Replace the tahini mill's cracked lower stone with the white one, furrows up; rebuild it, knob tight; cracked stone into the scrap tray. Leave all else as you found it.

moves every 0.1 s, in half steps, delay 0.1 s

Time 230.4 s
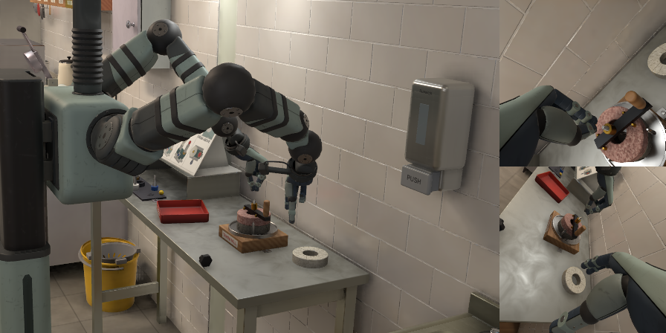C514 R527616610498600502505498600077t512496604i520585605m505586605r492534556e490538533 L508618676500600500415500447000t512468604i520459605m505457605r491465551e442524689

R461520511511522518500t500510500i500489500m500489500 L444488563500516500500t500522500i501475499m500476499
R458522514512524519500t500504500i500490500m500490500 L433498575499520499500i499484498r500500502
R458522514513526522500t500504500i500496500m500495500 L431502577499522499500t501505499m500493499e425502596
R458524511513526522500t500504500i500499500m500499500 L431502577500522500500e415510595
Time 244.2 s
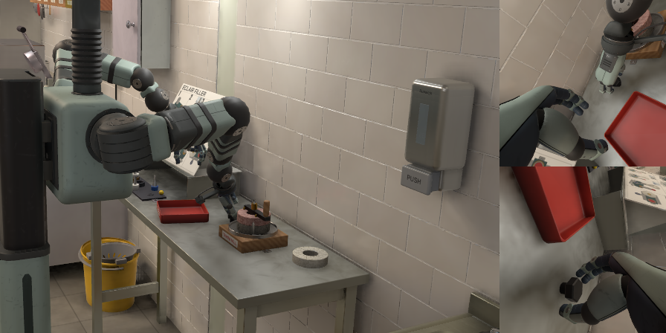C514 R493652714542590513476497597044t512511605i520567605m505567605r492534555e490565628 L460618729501600500400501495050t513492604i520429605m506430605r491466555e370545735

R501442496
R502422491
R505412480500506506500
R512410463501512511500
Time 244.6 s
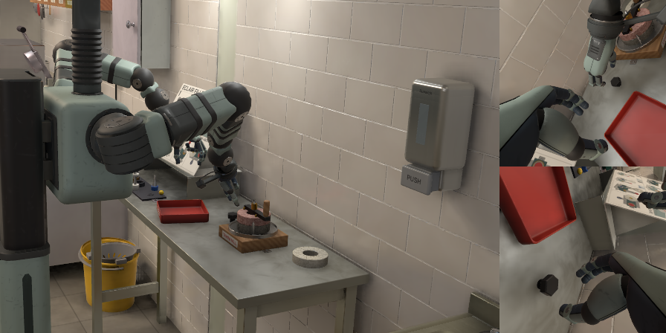C514 R494636712541590513478497597044t512511605i520567606m505567605r492534555e491553624 L460618729501600500400501495050t513492604i520429605m506430605r491466555e370545735

R521412446499518516500e525444442
R526420435498522520500
R527440431498526523500
R526462429500526524500
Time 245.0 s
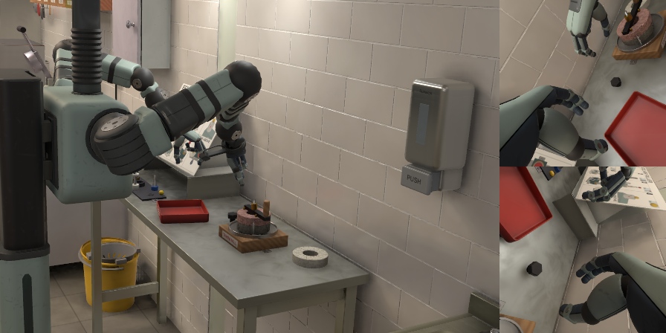C514 R499620699529595506494495600044t512511605i520567606m505567605r492534555e497541610 L460618729501600500400501495050t513492604i520429605m506430605r491466555e370545735

R526480432500526524500
R527492433499528526500
R525498433497528524500
R526498435498526523500e522508442
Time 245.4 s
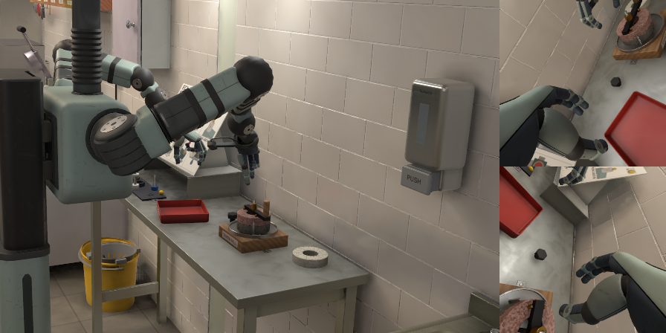C514 R505618684512599501516497599044t512511605i520567606m505567605r492534555e502539596 L460618729501600500400501495050t513492604i520429605m506430605r491466555e370545735

R521498444500522518500
R516500458499516516500
R509498475499510510500
hold
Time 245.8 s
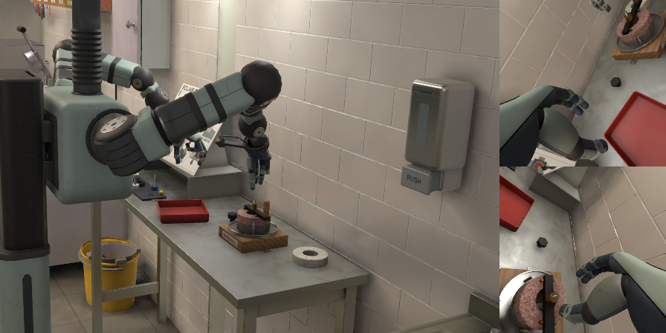C514 R508617675500600500529500596044t512511605i520567606m505567605r492534555e505541587 L460618729501600500400501495050t513492604i520429605m506430605r491466555e370545735

hold
hold
hold
hold
hold
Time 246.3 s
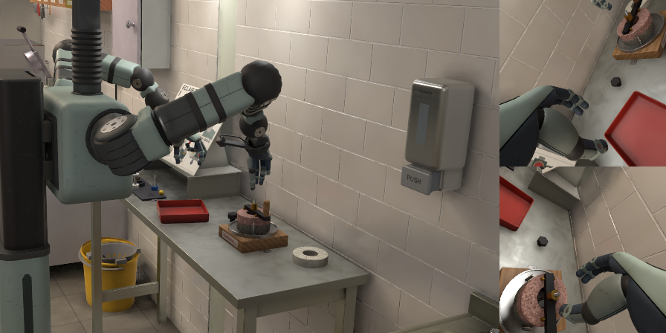C514 R508617675500600500529500596044t512511605i520567605m505567605r492534555e505541587 L460618729501600500400501495050t513492604i520429605m506430605r491466555e370545735

R501500496
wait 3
Ri500501500
Rt500495501i500506501m500504501r500499504
Rt500487501i499514501m499511501r499501522
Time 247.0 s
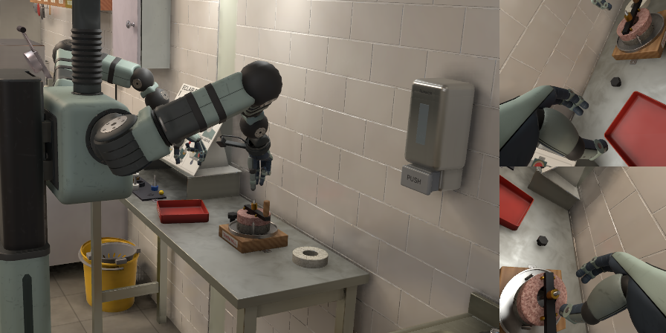C514 R509618675500600500529500596044t512511605i520568606m505567605r492534555e505541587 L460618729501600500400501495050t513492604i520429605m506430605r491466555e370545735

Rt501481499i498517499m498518500r498523543
Rt501483498i498516498m498518500r498546542
Rm499513499r499555526
Rr499538507
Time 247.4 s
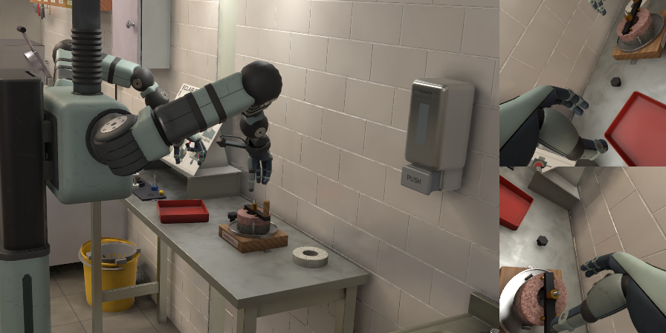C514 R509618675500600500529500596081t513492604i518588605m504587606r490571603e505541587 L460618729501600500400501495050t513492604i520429605m506430605r491466555e370545735

Rr500518499
Rr500507499
Rr500503499
Rt500507501i500493501m500497500r500498500
Rt500511501i500490501m500493500r500493500
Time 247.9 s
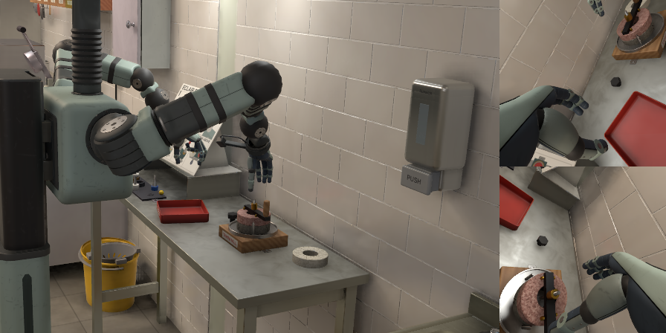C514 R509618675500600500529500596081t513491604i518588604m504589605r490589602e505541587 L460618729501600500400501495050t513492604i520429605m506430605r491466555e370545735

Rt500513501i500488501m500490500r500490500
Rt500512500i500489500m500489500r500489500
Rt499511500i500489500m500489500r500489500
Rt499512500i500489500m500489500r500489500
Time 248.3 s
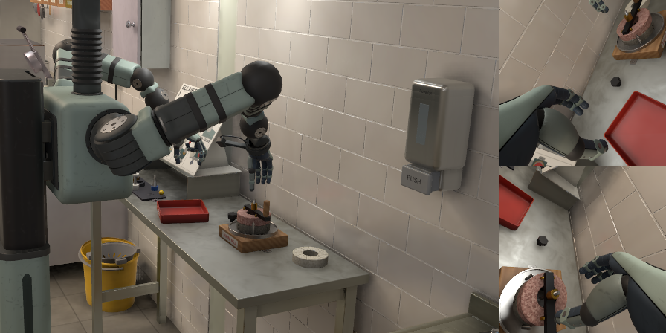C514 R509618675500600500529500596057t513506605i517573605m504577605r490577602e505541587 L460618729501600500400501495050t513492604i520429605m506430605r491466555e370545735

Rt500508500i500489500m500489500r500489500
Rt500506500i500495500m500488500r500489500
Rt500504500i500495500m500495500r500495500
Ri500497500m500495500r500495500
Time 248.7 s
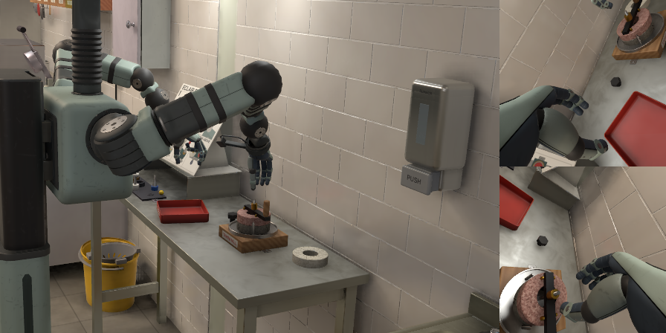C514 R509618675500600500529500596037t513514605i517564605m504564605r490564602e505541587 L460618729501600500400501495050t513492604i520429605m506430605r491466555e370545735

Rt500503500m500497500
Ri500498500m500498500
Rt501500500
Rt500502500i500499500m500499500
Rt500501500
hold
Ri500501500
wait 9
R499504499
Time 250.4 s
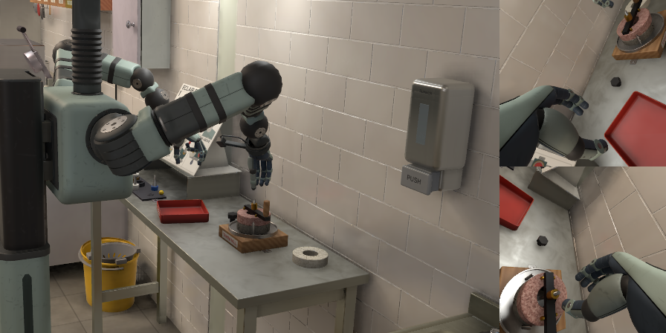C514 R509618675500600500529500596031t513518605i517561605m504561605r490562602e505541587 L460618729501600500400501495050t513492604i520429605m506430605r491466555e370545735

R497516500
R496530502
R494542500
R497544500
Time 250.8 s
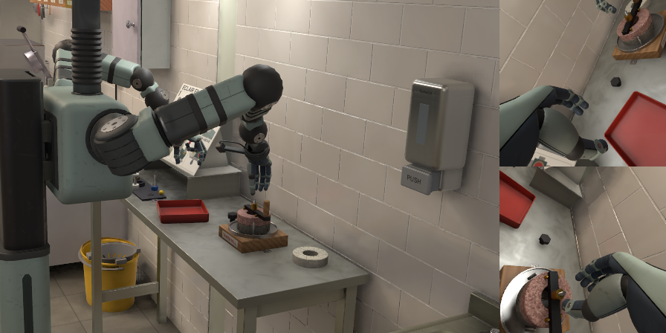C514 R508624676500600500529500596031t513518605i517561605m504561605r490562602e506544589 L460618729501600500400501495050t513492604i520429605m506430605r491466555e370545735

R497536497
R497526497
R497522497
R500516497
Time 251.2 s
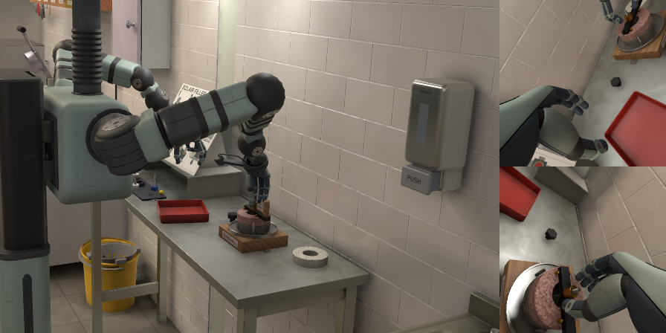C514 R508631676500600500529500596031t513518605i517561605m504561605r490562602e507548591 L460618729501600500400501495050t513492604i520429605m506430605r491466555e370545735

hold
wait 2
Rt500503500i500497500m500497500r500496500
Rt500507500i500493500m500493500r500493500
Rt500510500i500490500m500490500r500490500
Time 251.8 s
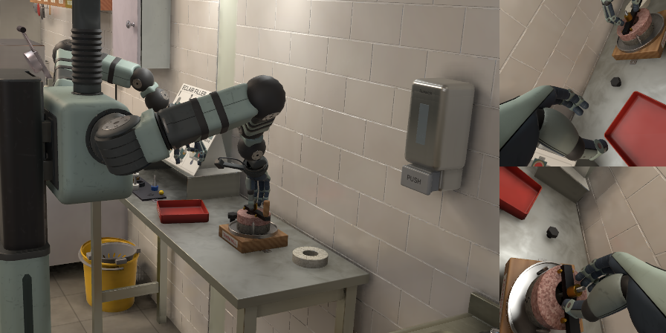C514 R508632676500600500529500596028t513519605i517560605m504560605r490560602e507548591 L460618729501600500400501495050t513492604i520429605m506430605r491466555e370545735

Rt500505500i500495500m500495500r500494500
Rt500504500i500494500m500495500r500494500
Ri500498500m500499500
Rt500506498i500496499m500498499
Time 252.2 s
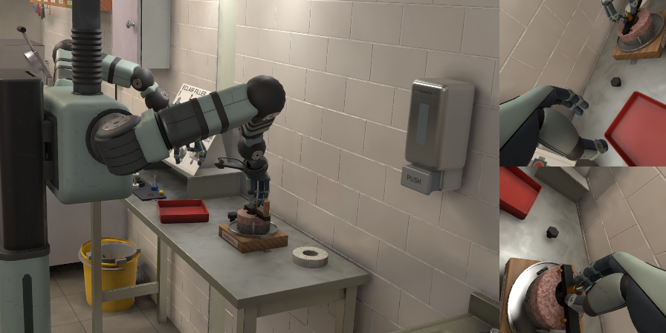C514 R508632676500600500529500596014t513526605i517552606m504552605r490552603e507548591 L460618729501600500400501495050t513492604i520429605m506430605r491466555e370545735

Rt500502500i500499500m500498500
Rt500504499i500497499r500498500
Rt500507498i500495498m500497499r500495500
Rt501512496i500492497m500496498
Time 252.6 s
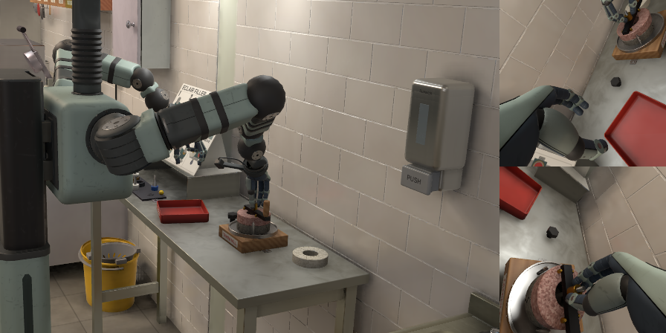C514 R508632676500600500529500596011t513527605i518551605m504551606r490549603e507548591 L460618729501600500400501495050t513492604i520429605m506430605r491466555e370545735

Rt501512496
R499494499t501512496m500496498
R499484499i499493498
R500472497m500495498
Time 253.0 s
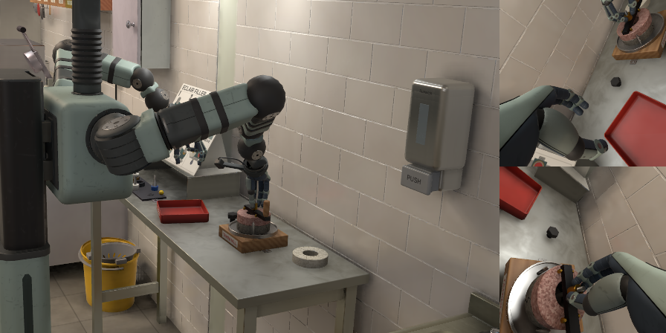C514 R508631676500600500529500596009t513529604i518550605m504551605r490545603e507547591 L460618729501600500400501495050t513492604i520429605m506430605r491466555e370545735

R500466497e497488492
R499464499e497488492
R500466497t501512496i500492497
R500472497
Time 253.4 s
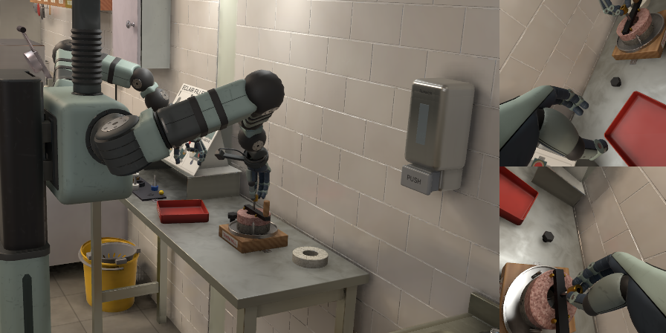C514 R508624676500600500529500596009t513529604i517550605m503550605r490545603e506544589 L460618729501600500400501495050t513492604i520429605m506430605r491466555e370545735

hold
hold
hold
hold
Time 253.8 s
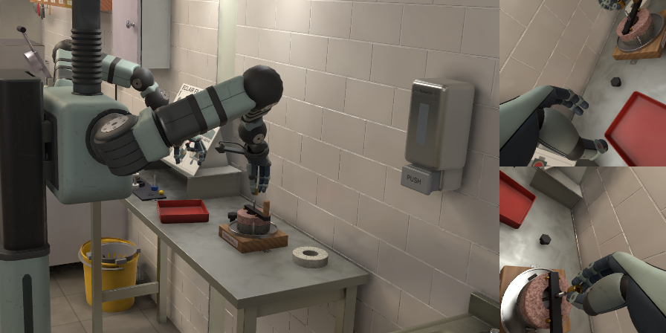C514 R508622676500600500529500596008t513529604i518549605m503550605r490545603e506543589 L460618729501600500400501495050t513492604i520429605m506430605r491466555e370545735

R499498499
Lt500502501i500498501m500499501r500500501
Lt500507501i499492501m499494501r500501510
Lt500513500i498486500m499488501r499495529
Lt500516499i498485498m498484500r498466545
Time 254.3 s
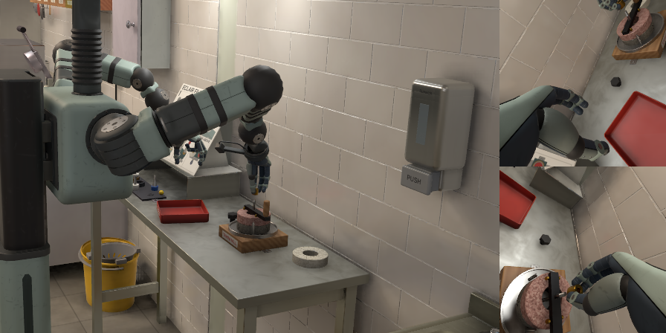C514 R508622676500600500529500596008t513529604i518549605m503550605r490545603e506543589 L460618729501600500400501495062t513498605i519422606m505424606r492468566e370545735

Lt500513498i498489498m498486499r497444537
Lr497454520
Lr501471502
Lt500501500r501488498
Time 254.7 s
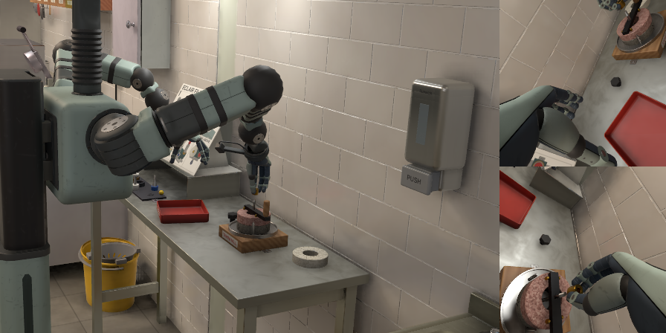C514 R508622676500600500529500596008t513529604i518549605m503550605r490545603e506543589 L460618729501600500400501495080t513510603i518410604m503411605r488417604e370545735

R500498494 L500498497t500494501i500502500m500502500r501497499
R502488486 L511498485500498500500t500490501i500505501m500506500r500504499
R505476470 L524498470500496500500t500488501i500508501m500509500r500510500
R514472445 L541498448501492499500t500490501i500509501m500511500r500511500
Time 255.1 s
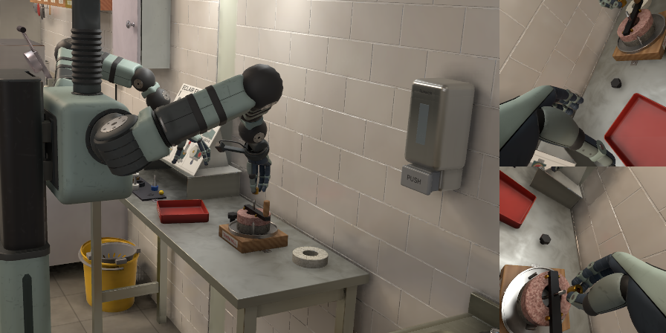C514 R508619673500600500529500596008t513529604i518549605m503550605r490545603e505541585 L462618726500600500400500493075t513504604i518415605m503416605r489417602e374542734

R518476422 L556496432500488497500i500510500m500511500r500511500
R520486408 L564496423499488499500i500511500m500511500r500511500
R523496402e500512404 L566498420499488499500t500497498i500511500m500511500r500511500
R522510404 L566498420498488496500t500494499i500511500m500511500r500511500
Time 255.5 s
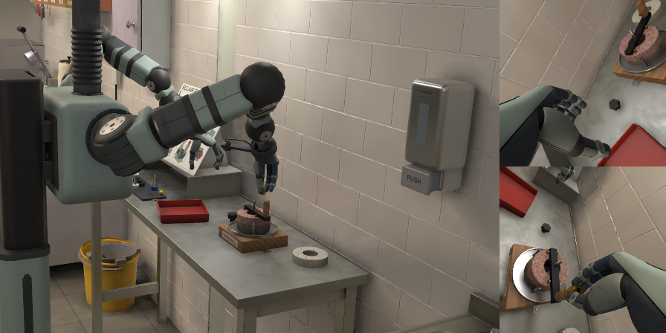C514 R514616654500600500529500596008t513529604i518549605m503550605r490545603e505541566 L476618711501600500401501484055t513496605i517428605m503429605r489431602e397530729

R522526407500500500500 L566498420498488496500t500491499i500511500m500512500r500507500
R518544414 L565498421497486497500t500489500i500505500m500505500r500505500
R516558423 L565498424497486497500t500489500i500505500m500505500r500504500e601488432
R515566430 L565498424498484496500t500498500i500502500m500501500e592496427
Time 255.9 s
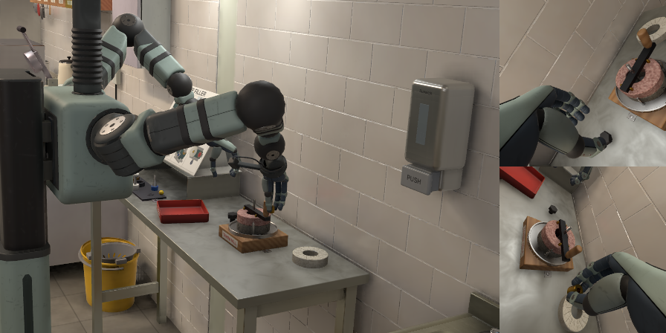C514 R518626635500600500529500596008t513529604i518549605m503550605r490545603e504549548 L491618693503600498403503475035t513485605i517437605m503439605r489439602e421524715

R515568435 L564498423498482496500t500494499i500506499m500504499e586500419
R508574449 L562498424497482497500t500499500i500502500m500501500
R505576464 L557498430499484499500t500499500
R503570481500500500500 L542500447500488497500t500493499i500503500m500502500
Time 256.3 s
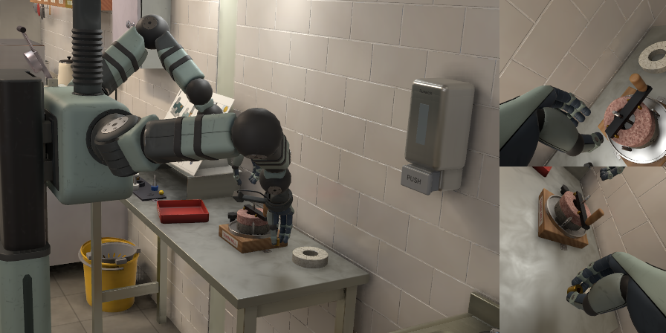C514 R522642624500600500529500596008t513529604i518549605m503550605r490545603e503559540 L506618677505600498407504462028t513482604i517441605m503441605r489440602e438524697

R498562496 L529500464500492497500t500499500i501500500m500500501
R497544503 L515498484499496499500t500497500i500502500m500501500
R497528503t502512496m500494497 L503498497499498499500t500502500i500498500m500499500
R499518501 Lt500501500
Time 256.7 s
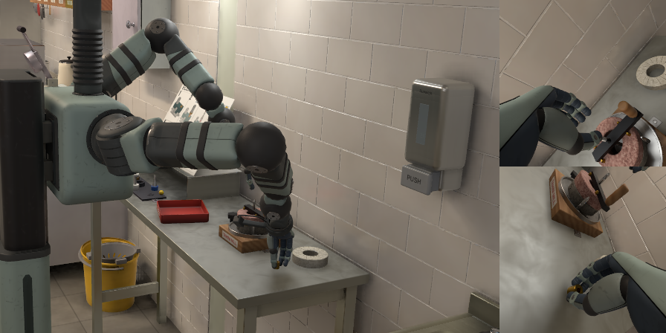C514 R522653623500600500529500596008t513529604i518549605m503550605r490545603e505564542 L510618672506600497409505458025t513479604i518442605m503442605r489440602e442526691

R497516500
hold
R497502500t501508498i499495499m501497499
hold
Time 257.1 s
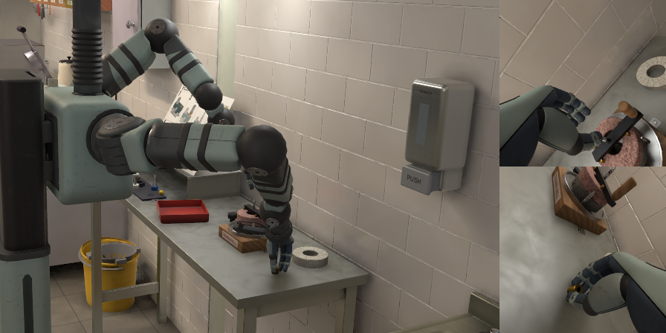C514 R522655623500600500529500596009t513528604i518549605m503549604r490545603e506565543 L510618672507600498409505458027t513480604i518441605m503441605r489440602e442526691

hold
Rt501510497i499493498
hold
L497498503
Rt501509497i499494498
Rt501508498i499495498m500497499
Rm500498499
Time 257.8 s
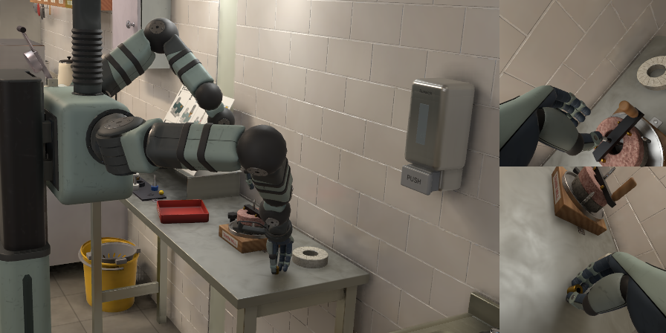C514 R522655623500600500529500596009t513528604i518549605m504549605r490545603e506565543 L510618672507600498409505459027t513480604i518441605m503441605r489440602e441526692

hold
L497500500
Rt501509497 L496514502
L496530502
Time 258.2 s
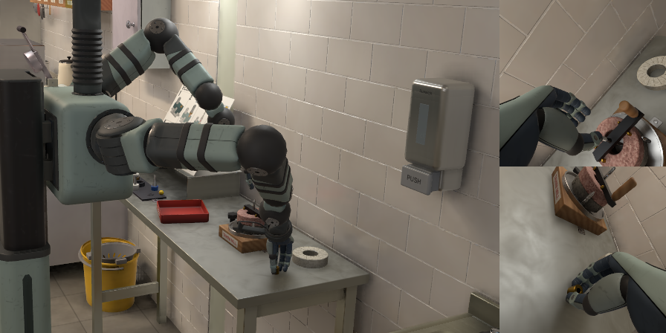C514 R522655623500600500529500596009t513528604i517549605m503550605r490545603e506565543 L510618672507600498409505458027t513480604i518441605m503441605r489440602e442526692

Rt501510497m500497499 L497546503500502500500
Rt501511497i500494498 L497556503
Rt501512496i500493498m501496499 L497550500
Ri499492497 L497536500
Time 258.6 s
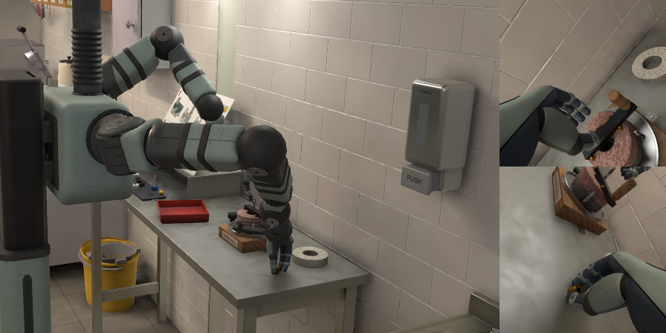C514 R522655623500600500529500596008t513529604i518549605m503550605r490545603e506565543 L510629673506600497409505459027t513480604i518441605m503441605r489440602e447533692

L497528500
Rt501510497i499493498 L497524500
Rt501508497i500495498m500497498 L497512500
Rt501509497 L497504500
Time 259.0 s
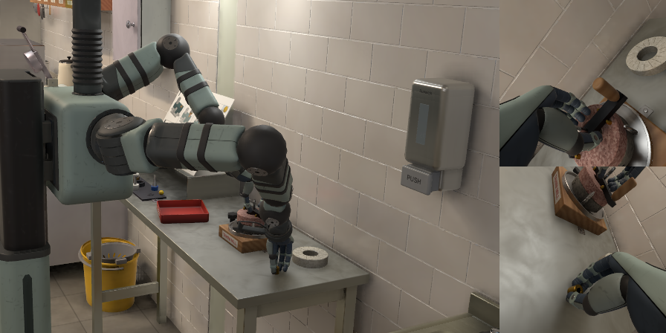C514 R522655623500600500529500596009t513528604i517549605m504550605r490545603e506565543 L510635672506600498409505459027t513480604i518441605m503441605r489440602e449536691

hold
Rt501510497i499494498
Rt501507498i499496499m500498499 Li500501500m500501500r500502500
R499498501t500502500i500499500m500499500 Lt500496500i500504500m500504500r500506500
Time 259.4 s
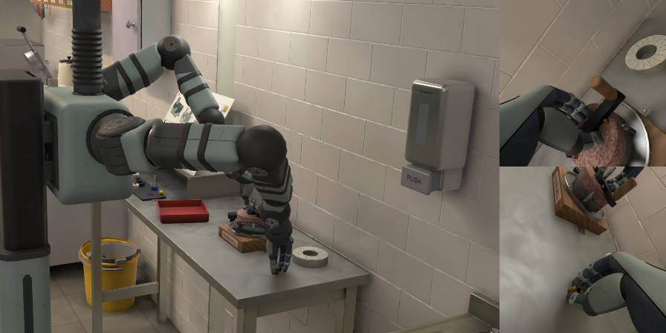C514 R522655623500600500529500596009t513528604i517549605m504550604r490545603e506565543 L510635672506600497409505459027t513480604i518441605m503441605r489440602e449536691

R499496501t500499500i501500500m500501500 Lt500493500i500508500m500508500r500509500
Ri501500500r500501500 Lt500489500i500510500m500510500r500506500
Rt500499500i500501500m500501500r500502500 Lt500497500i500502500m500501500r500504500
Ri500502500m500501500 Lt501489497i500505498m500502499r500504500
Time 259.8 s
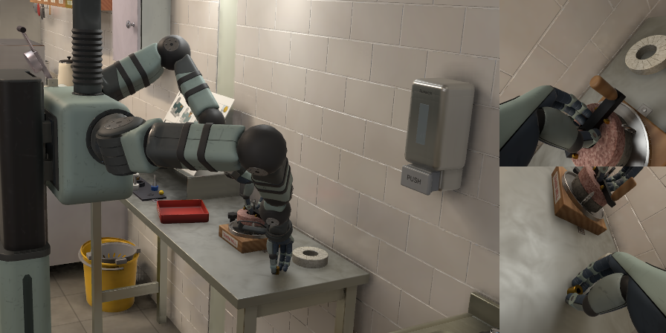C514 R522655623500600500529500596012t513526604i518550605m504551605r490545603e506565543 L510635672506600497409505459014t513475604i518448606m503449605r489448603e449536691

Rt500498500i500503500m500503500r500504500 Lt502481493i499509496m500503498
Rt500494500i500507500m500506500r500508500 Lt502479492i499512496m500506498r501505498
R497496500t500492500i500509500m500508500r500511500 Lt502480492i499512496m501506498r501506498
R497484500r500511500 L499498501i500513496
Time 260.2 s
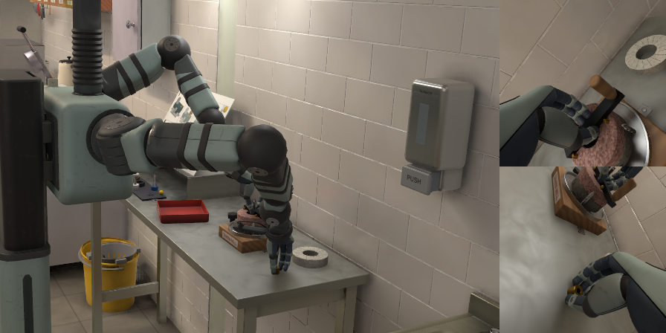C514 R522655623500600500529500596019t513523605i518555605m504555605r490551602e506565543 L510635672506600497409505459011t513472604i517448605m503449605r489450603e449536691

R497470500r500508500 L500498503r500504498
R497448500e489484482 Lr500504498
R499430501 L499496501m500505498
R499422501 L499486501
